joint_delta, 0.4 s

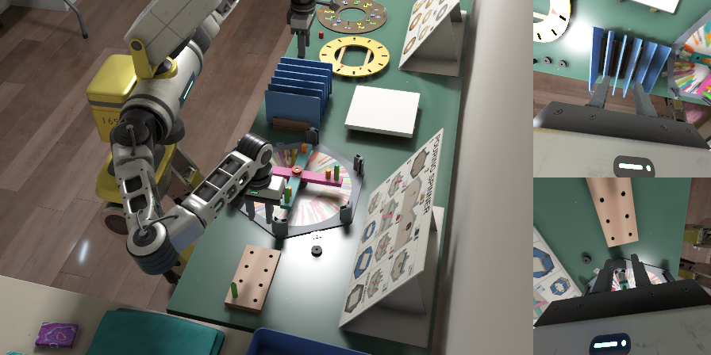R joints 83 65 -72 127 -84 101 -24, 342 -242 143, 0 1 -100, -100 7 0, 31. L joints 120 78 -97 116 106 -107 37, 344 345 223, 0 0 -100, -7 -100 0, 41. Torso joints 349. Base. Camera 611 -1177 1227, -18 69 -70, 98 21 -5

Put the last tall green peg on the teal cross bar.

R442703506507480448303500 L500500500500500500500500 B500500500
